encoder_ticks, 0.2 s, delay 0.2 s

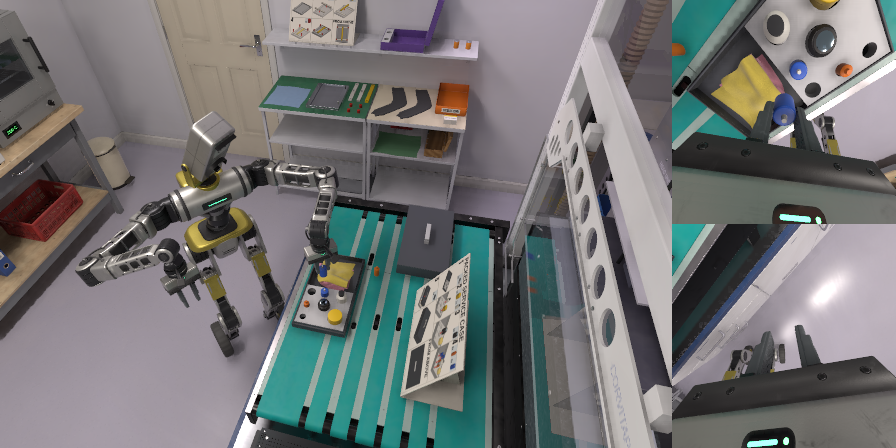R joints 97 59 -74 116 -90 100 47, 426 -240 183, 26 0 -97, 17 -99 4, 31. L joints 102 37 -95 79 -81 94 31, 522 213 127, 0 1 -100, -17 -98 -1, 29. Torso joints 411. Base. Camera 1404 -247 1370, -60 36 -71, 55 84 -4
3153,2716,1206,3369,1028,3186,2584,31,3207,2472,964,2945,1121,3119,2405,29,411,0,0,2048

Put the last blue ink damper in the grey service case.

3153,2715,1206,3370,1028,3186,2584,31,3159,2393,957,2940,1100,3067,2476,25,411,0,0,2048
